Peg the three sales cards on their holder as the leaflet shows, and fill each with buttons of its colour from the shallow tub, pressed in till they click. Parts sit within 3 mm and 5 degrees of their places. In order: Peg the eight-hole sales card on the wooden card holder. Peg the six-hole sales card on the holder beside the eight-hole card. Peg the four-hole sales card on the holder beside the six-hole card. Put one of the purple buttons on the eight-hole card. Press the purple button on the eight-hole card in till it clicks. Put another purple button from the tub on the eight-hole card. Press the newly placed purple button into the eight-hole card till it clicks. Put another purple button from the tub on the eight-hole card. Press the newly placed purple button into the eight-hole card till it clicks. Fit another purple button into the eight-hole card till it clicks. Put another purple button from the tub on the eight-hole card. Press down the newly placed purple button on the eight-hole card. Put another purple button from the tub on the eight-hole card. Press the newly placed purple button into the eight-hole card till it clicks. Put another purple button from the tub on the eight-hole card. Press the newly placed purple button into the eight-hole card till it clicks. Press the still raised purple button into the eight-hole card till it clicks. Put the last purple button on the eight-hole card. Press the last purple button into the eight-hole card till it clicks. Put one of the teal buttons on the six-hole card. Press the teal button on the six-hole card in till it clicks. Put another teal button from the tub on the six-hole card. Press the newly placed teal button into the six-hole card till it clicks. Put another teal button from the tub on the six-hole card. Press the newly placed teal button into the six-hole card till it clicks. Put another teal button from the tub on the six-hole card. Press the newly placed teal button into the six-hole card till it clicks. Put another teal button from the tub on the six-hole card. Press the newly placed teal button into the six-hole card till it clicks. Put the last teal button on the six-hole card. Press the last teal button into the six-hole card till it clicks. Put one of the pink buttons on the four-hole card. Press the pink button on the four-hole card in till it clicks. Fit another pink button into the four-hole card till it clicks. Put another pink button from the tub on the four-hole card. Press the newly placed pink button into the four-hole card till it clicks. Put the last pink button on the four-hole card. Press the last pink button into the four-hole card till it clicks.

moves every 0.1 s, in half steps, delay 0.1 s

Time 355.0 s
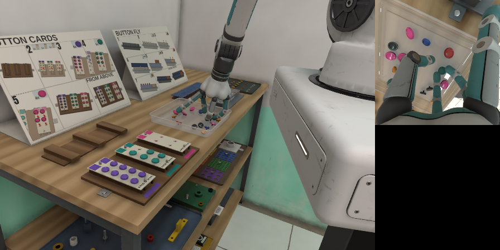C524 R526590485487597521552524418032t500478646i608465634m516520646r485519646l392465634e548444417

R501492498
R501488498
R501476498
R501470498
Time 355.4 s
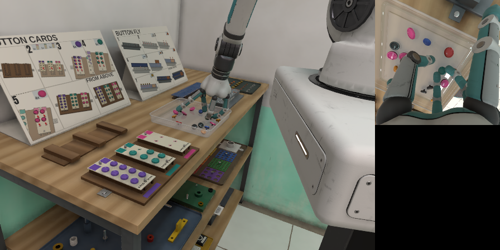C524 R526588485487597521552524418032t500478646i608465634m516520646r485519646l392465634e548443417

R501478498
hold
hold
R501498498
hold
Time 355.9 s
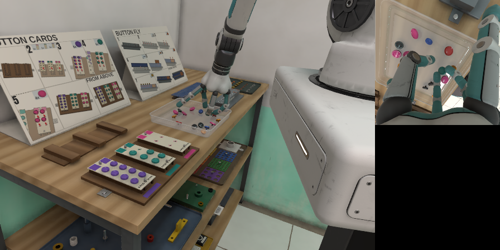C524 R526584485487597520552524418032t500478646i608465634m516520646r485519646l392465634e548440415

hold
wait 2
R494480492500498500500
R488462484502494501500
R483462474504482501500
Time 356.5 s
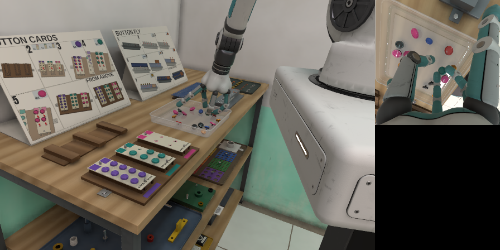C524 R526583484487597520552524418032t500478646i608465634m516520646r485519646l392465634e548439414

R478474468503470503500
R477482466503466503500
R475486465503464503500
R474490463503464505500
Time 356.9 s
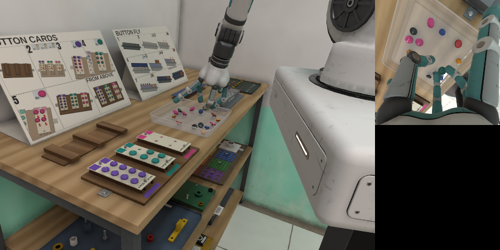C524 R521577478482596520566527430032t500478646i608465634m516520646r485519646l392465634e548433409

R473492460503464505500
R471494459503462505500
R471494458503462505500
R472496456502462507500
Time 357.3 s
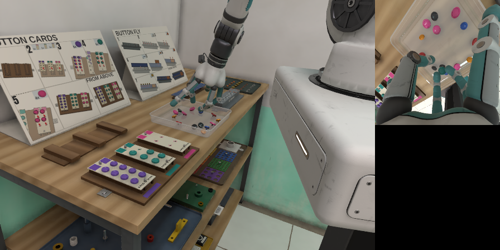C524 R515575470474595516581530451032t500478646i608465634m516520646r485519646l392465634e547431406

R473496458502462507500
R473498458502462507500
R473498458503464505500
R473498458501464504500
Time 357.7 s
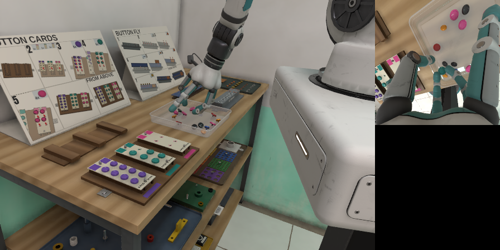C524 R509575461467594510590535475032t500478646i608465634m516520646r485519646l392465634e546429405

R473498458500462506500
R475498459500462506500
R475498459498464506500
R475498459498464506500
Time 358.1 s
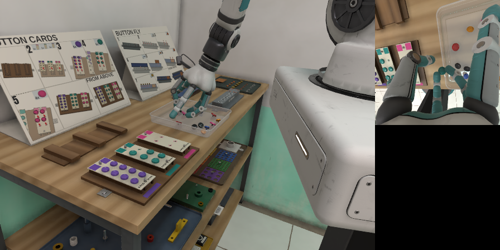C524 R503575452462592500592538501032t500478646i608465634m516520646r485519646l392465634e545429404

R475498461498462506500
R476498461498462506500
R476498461498464506500
R477498459498464506500
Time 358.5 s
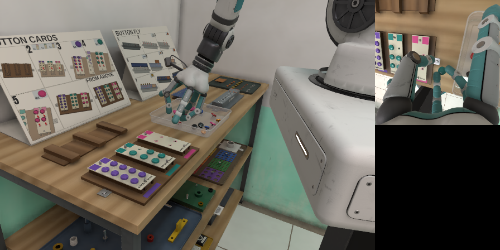C524 R497575444460591488587542526032t500478646i608465634m516520646r485519646l392465634e542430403

R475498459498462506500
R476498461496462505500
R476498461496464505500
R476498461496464505500
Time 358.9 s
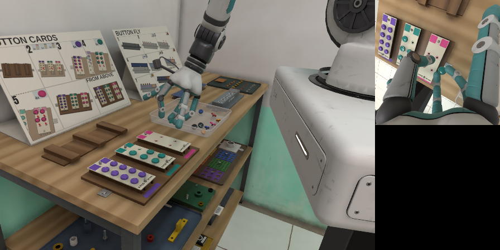C524 R492575435461589476575546548032t500478646i608465634m516520646r485519646l392465634e539431403

R476498461496462505500
R476498463494462505500
R476498463494464505500
R476500461494464505500
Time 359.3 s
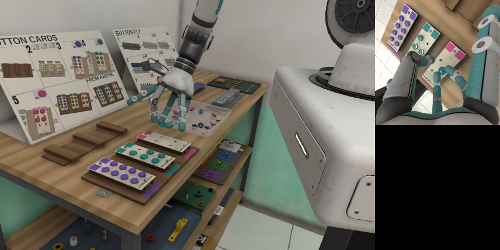C524 R486574426468587462556550566032t500478646i608465634m516520646r485518646l392465634e532434403

R476500463495462503500
R476500463495462503500
R476502463495464503500
R477504466495464503500
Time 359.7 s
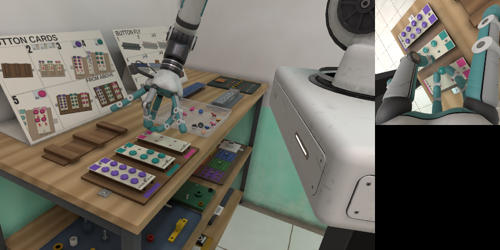C524 R482575419477585452537553576032t500478646i608465634m516520646r485518646l392465634e528436403

R479506466495464503500
R482508471495468503500
R485512474496476501500
R489520482498486499500
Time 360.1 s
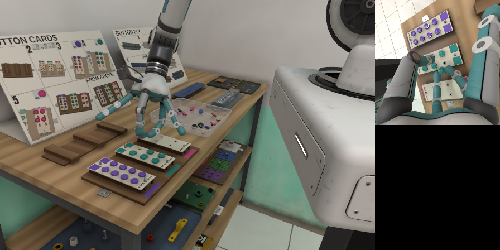C524 R477576412489583445516556581032t500478646i608465634m516520646r485518646l392465634e521440402

R492522487
R497514491
hold
hold
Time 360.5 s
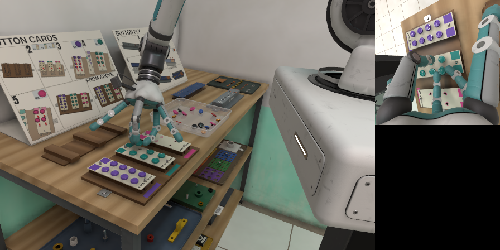C524 R475580409493582443511557581032t500478646i608465634m516520646r485518646l392465634e517444402

hold
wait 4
R502508501
R504514501
R502514501499500502500
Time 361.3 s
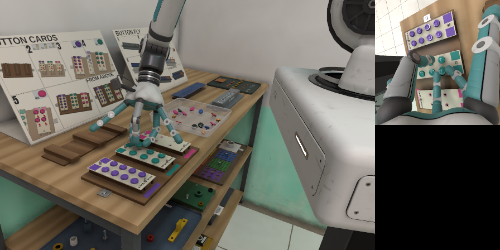C524 R476582409493582443511557581032t500478646i608465634m516520646r485518646l392465634e517444402

R502508501
hold
R502500501
Rt500499500i501500499m498500499r501500500l499499499
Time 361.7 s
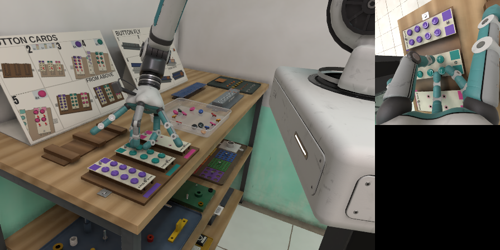C524 R476583409492582443510558581032t500478646i608465634m516520646r485518646l392465634e516446403

Rt500496501i503499497m499501500r500502501l497499497
R503498499t500495501i504499496m500502500r499504501l496499496
Ri504499497m500502500
Ri503499498m500503500r500504500
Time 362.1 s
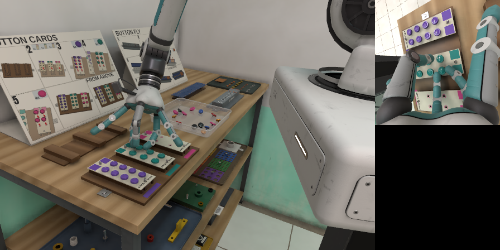C524 R476583409492582443510558581036t500474647i608465634m517520646r484520647l392465633e516446403

Rt500499500i504499496r499504500l498499498
R501498496t500496500i503499497m502506500r497507500
R502496494t500498500i503499497m500504501r498505501
R500492492t500495500m503507501r496508501
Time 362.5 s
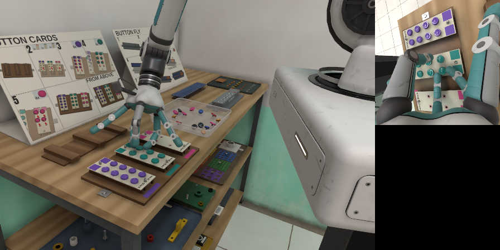C524 R476583409492582443510557581041t500471647i610464632m517523646r484523646l392465634e516446403

R500492492t500494500i504499496m505509501r494510501l496499496
R502494494t500493500m505507500r494509500
R501496496m504504500r495505500l497499498
Rr496504501
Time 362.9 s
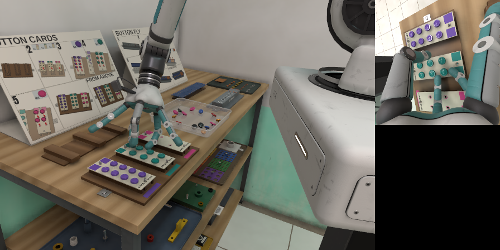C524 R476582408492582443511557581056t500465647i611464631m521530646r479530646l392465634e517445402

Rr497502501l496499496
R503498499l496499496
R503490497m501500500l497499497
R502482494m500499500
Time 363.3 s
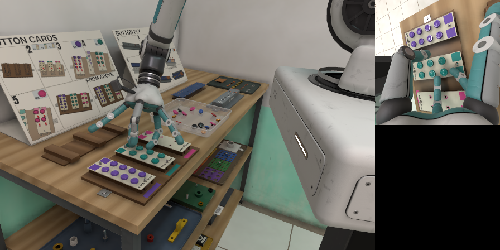C524 R476581408492582443511557581060t500463647i611464631m522531647r477532647l388464630e517444402

R501482496r501499500
R505488497m499499500r502498500
R521494494506500500500
R535500488511500499500
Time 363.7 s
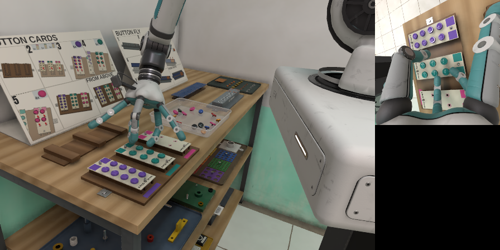C524 R476579407492582443511557581059t500463647i611464631m522530646r477531647l387464629e518442401

R529502488507500498500r501499500
R510502495503500499500
R501504498
R501506498
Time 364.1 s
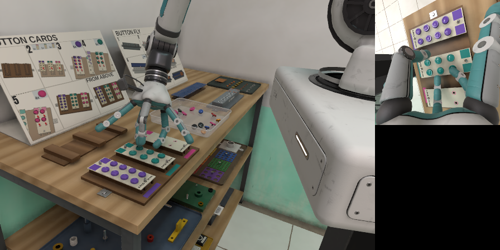C524 R480580406493585447511553584058t500463647i611464631m522530646r478530647l387464629e519439399

R503508499
R503508499
hold
hold
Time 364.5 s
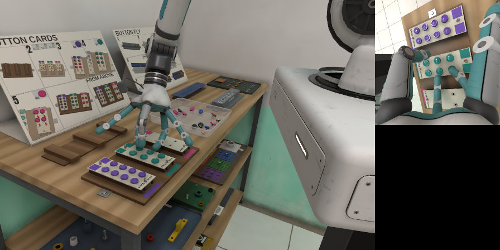C524 R480581406493585447511553584057t500463647i611464631m521528646r478530647l387464629e519440400

Rm500503501
hold
R503498499
R506486508500496500500m500504502
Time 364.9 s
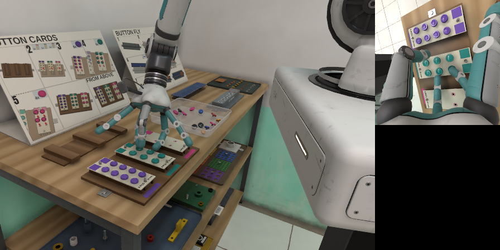C524 R480581406493585447511553584056t500463647i611464631m521528646r478530647l387464629e519440400

R510472522503492499500
R514472536504480499500m500501501
R518480543504468499500m500499500
R520488550506464500500m500498499
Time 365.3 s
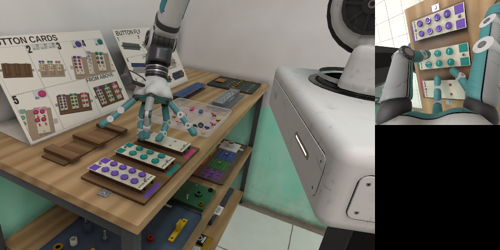C524 R483577411498586449502551586058t500463647i611464631m521531648r478530647l387464629e520439400

R521492555506462500500
R523496555506462500500
R523498555508462502500
R523498555508462502500
